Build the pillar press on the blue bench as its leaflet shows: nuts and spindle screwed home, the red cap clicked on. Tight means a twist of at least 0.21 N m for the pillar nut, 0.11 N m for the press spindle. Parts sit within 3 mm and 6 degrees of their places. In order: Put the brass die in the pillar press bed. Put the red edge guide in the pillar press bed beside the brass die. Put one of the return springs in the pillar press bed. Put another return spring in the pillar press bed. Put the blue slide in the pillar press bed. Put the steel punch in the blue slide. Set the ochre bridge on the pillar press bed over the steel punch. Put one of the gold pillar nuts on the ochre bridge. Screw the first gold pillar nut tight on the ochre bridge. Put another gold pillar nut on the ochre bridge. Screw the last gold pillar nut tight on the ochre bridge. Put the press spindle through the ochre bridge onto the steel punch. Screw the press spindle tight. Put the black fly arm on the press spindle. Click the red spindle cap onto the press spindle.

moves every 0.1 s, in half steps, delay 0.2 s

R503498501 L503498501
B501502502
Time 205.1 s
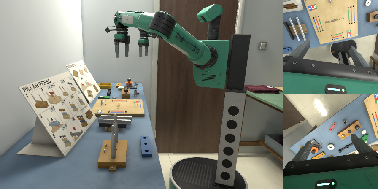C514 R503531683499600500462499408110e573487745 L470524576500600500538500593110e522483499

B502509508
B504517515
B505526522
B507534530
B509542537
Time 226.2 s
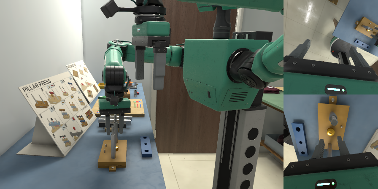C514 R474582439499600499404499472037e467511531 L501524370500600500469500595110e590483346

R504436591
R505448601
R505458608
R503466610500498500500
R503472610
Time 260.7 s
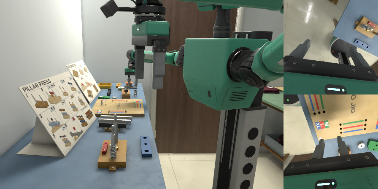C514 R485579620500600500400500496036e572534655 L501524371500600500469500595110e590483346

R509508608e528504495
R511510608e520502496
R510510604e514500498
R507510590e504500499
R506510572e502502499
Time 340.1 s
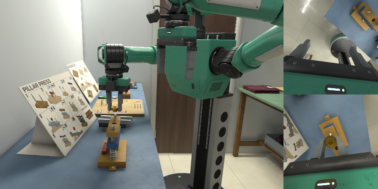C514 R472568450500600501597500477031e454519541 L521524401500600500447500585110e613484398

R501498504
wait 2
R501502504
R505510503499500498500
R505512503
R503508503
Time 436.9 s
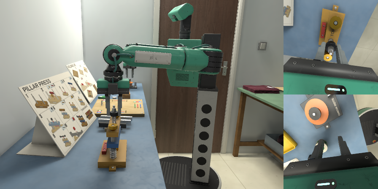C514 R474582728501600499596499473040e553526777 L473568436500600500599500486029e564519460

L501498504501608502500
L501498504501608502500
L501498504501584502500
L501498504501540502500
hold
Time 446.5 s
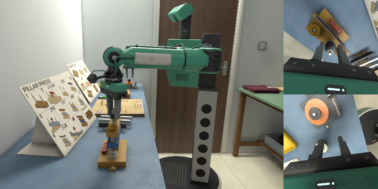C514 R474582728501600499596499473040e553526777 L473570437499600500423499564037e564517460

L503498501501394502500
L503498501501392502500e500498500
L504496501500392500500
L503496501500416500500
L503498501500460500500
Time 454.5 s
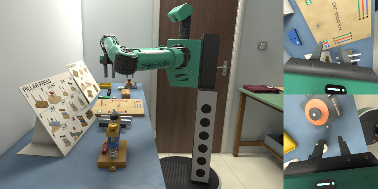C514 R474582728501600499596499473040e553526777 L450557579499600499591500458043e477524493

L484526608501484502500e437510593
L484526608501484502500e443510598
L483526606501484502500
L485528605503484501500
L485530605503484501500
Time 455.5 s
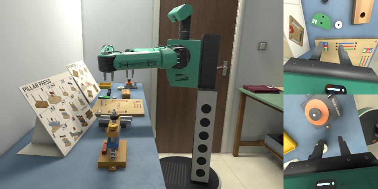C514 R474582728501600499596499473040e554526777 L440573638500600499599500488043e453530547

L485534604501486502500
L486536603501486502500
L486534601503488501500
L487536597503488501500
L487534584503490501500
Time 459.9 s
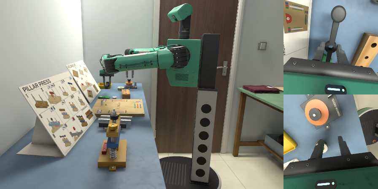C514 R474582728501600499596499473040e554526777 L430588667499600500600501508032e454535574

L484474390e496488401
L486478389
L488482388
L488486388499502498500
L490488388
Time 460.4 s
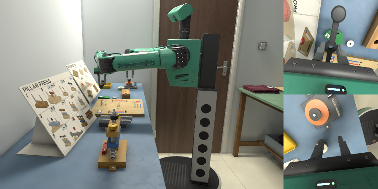C514 R474582728501600499596499473040e554526777 L426581638499600500600501508032e453533546

L492488387e523496407
L493488387e527490407
L496486388e532492410
L500486389500500500500e537494413
L502484388e542490413
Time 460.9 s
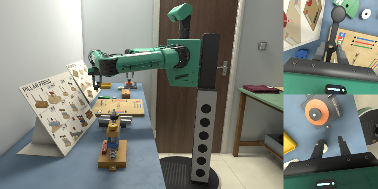C514 R474582728501600499596499473040e554525777 L423579608500600500600500507032e461532520

L507484389e547492416
L511482389e552492419
L516478392e554488424
L521478393e560488424
L526476395500502500500e560488433
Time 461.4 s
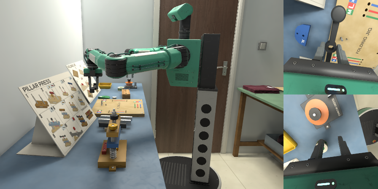C514 R474582728501600499596499473040e554525777 L424576581500600500600500507032e471530500

L530474396e565486435
L534472397
L537474398
L539474399
L539472399
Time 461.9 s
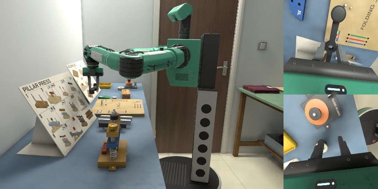C514 R474582728501600499596499473040e554525777 L431571552500600501600500506032e490526480

L542474401
L542476401
L539476399
L539478397497502499500
L537478398
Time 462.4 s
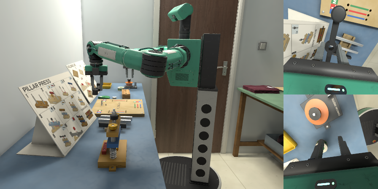C514 R474582728501600499596499473040e554525777 L443564522500600501600500506032e519522465

L537480398e573494479
L534482397e569498485
L532484395500500500500e563498488
L530484396e556496493
L530486396e551498494
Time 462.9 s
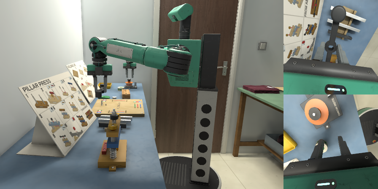C514 R474582728501600499596499473040e553526777 L452560493500600500600500505032e539520460

L530486396
L528488395
L526490395
L526490395
L526490395
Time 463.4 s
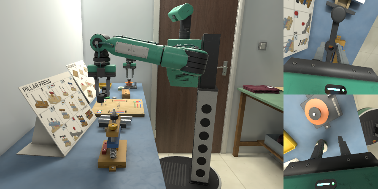C514 R474582728501600499596499473040e553526777 L459558464501600501600499505032e552519459

L524492398e506500500
L520496412e500502500
L516498430e496506499
L510500453e494502500
L507502475
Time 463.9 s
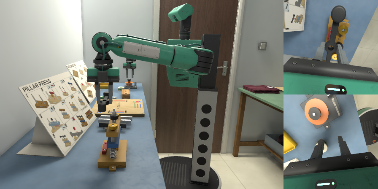C514 R474582728501600499596499473040e553526777 L465558437501600501600499505032e554519459

L503500491
L502496499500502500500
hold
hold
hold
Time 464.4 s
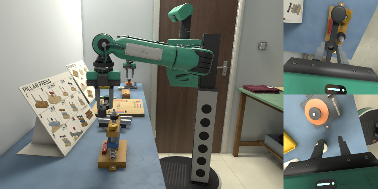C514 R474582728501600499596499473040e553526777 L466559432501600500600499504032e554519459

hold
L502494506
L502492508
hold
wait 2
L513494507
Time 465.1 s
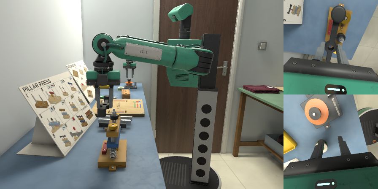C514 R474582728501600499596499473040e553526777 L466559433501600500600499504032e554519459

L521494512
L533494519
L538498521
L530504516
L515508508
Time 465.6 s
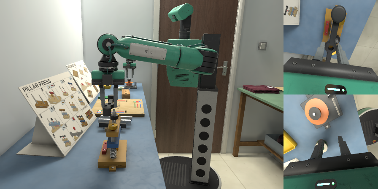C514 R474582728501600499596499473040e553526777 L472560436501600500600499504032e561518459

L506510505499500498500
L503510503
L503506501
L503502501
L503500501
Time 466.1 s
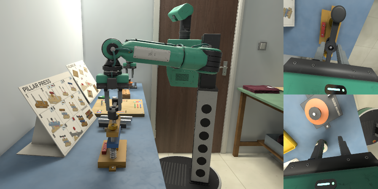C514 R474582728501600499596499473040e553526777 L473563437501600500600499504032e563518459

L503502503
hold
L503496503
hold
hold
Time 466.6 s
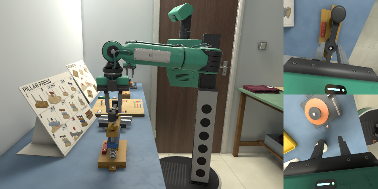C514 R474582728501600499596499473040e553526777 L473565436501600500600499504032e563518459

L503498503
L503502503
L503506503
L503506503
hold
L503498503500500500510
hold
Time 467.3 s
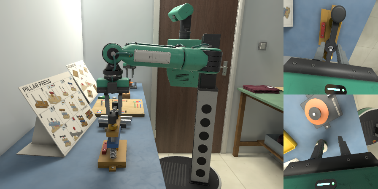C514 R474582728501600499596499473040e553526777 L473567436501600500600499504032e563518459

hold
hold
hold
hold
hold
hold
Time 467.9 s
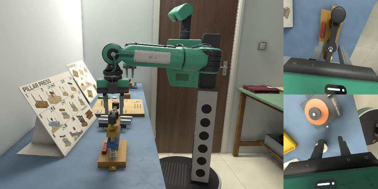C514 R474582728501600499596499473040e553526777 L473567437501600500600499504042e563518460

L503498501
hold
L502498499
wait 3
R501492508500500500493 L504486501
R498484520 L505472503
R492480542 L505456503
R487480565 L509442503e496504499
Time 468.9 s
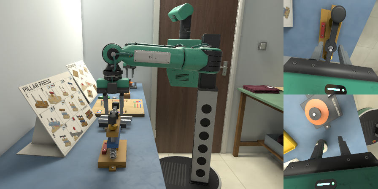C514 R474581729501600499596499473033e554525777 L474566436501600500600499504042e563518460

R482482590 L521432506e509500501
R481488605 L530430507e516474503
R484498610 L521440506e512462505
R486512609501500502500 L503454503e497466503
R487532605 L485478499e484474501
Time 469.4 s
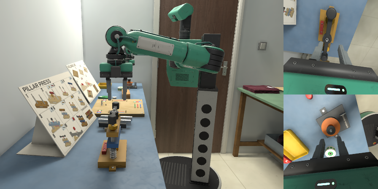C514 R470577748501600499596499473033e557524778 L477551437501600500600499504042e565516460

R490550595 L477498495e479478500
R493558576 L482512495e485488500
R492556555 L493516498
R496544533 L500510500
R497528516
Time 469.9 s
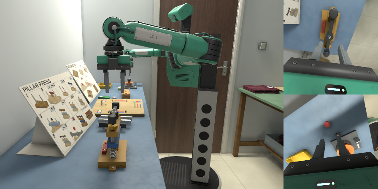C514 R466588775501600499596499473033e558527778 L474547437502600500600498504042e562509460

hold
R501502502
hold
hold
hold
R502500499
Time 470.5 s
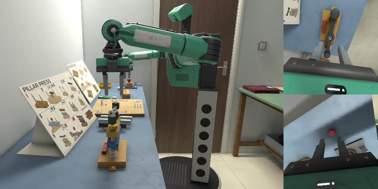C514 R465594779500600500596500473033e558529778 L474548437501600500600499504042e562509460

hold
hold
R503500501
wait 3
R504506501
R506514500
R509528501501500502500
R507542502
R505544503
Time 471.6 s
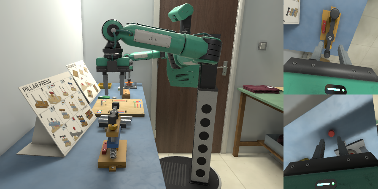C514 R466595779500600500596500473033e558529778 L474548437501600500600499504042e562509460

R503540501
R503528501
R502518499
hold
hold
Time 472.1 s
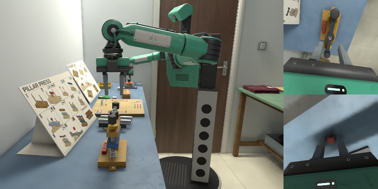C514 R466606779500600500596500473033e558533778 L474548437501600500600499504042e562509460

R503498501500500500467
hold
hold
hold
hold
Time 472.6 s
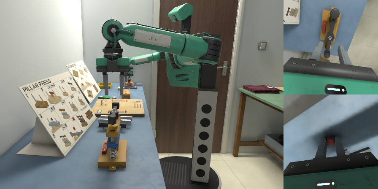C514 R466607779500600500596500473021e558533778 L474548437501600500600499504042e562509460

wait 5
R503488501
R503476501500498500500
R503460497500490500500
R503448491500480500500
R505438484500472500500
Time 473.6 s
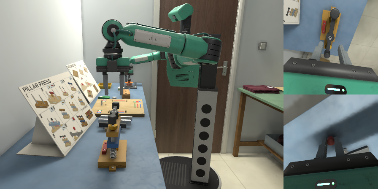C514 R467602779500600500597500476021e559531778 L474548437501600500600499504042e562509460

R507436477500466500500
R510438472500464500500
R511442467500462500500
R510448465500462500500
R509452463499462498500
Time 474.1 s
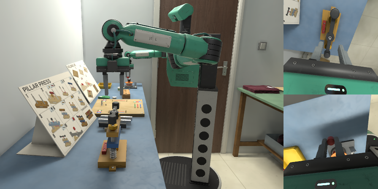C514 R468586772499600501600501507021e561527779 L474548437501600500600499504042e562509460

R508454464497464499500e498482501
R508456464498464501500
R509456463500462500500
R509458462500462500500
R509460462500462500500
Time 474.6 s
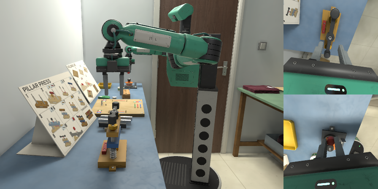C514 R470574762500600500591500542021e562523779 L474548437501600500600499504042e562509460

R509462462500464500500
R507460462498464501500
R504462461498462501500
R506464460499462498500
R506464458499464498500
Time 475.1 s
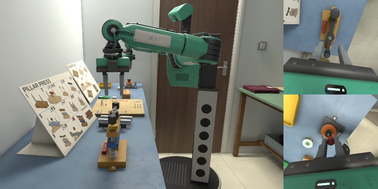C514 R471563751499600500571501571021e560521779 L474548437501600500600499504042e562509460

R503464457500464500500
R504468455500462500500
R503472451500462500500
R500478448498464501500e472488492
R499490444498464501500e470490491
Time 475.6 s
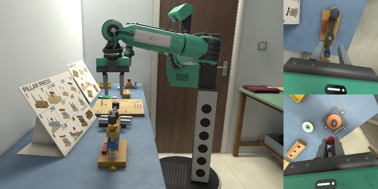C514 R472554738500600500541500591021e554519777 L474548437501600500600499504042e562509460

R500504441500462500500e470498491
R501524445500462500500e469504489
R499538452500464500500
R499546465498468501500
R502546479498474501500
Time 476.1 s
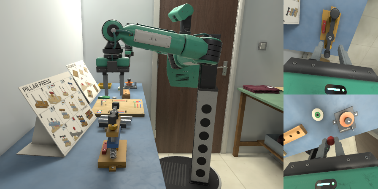C514 R471558723500600501508499600021e547518775 L474549436501600500600499504042e562510460

R503536491498482501500
R501522497500490500500
R502510499500496500500
hold
hold
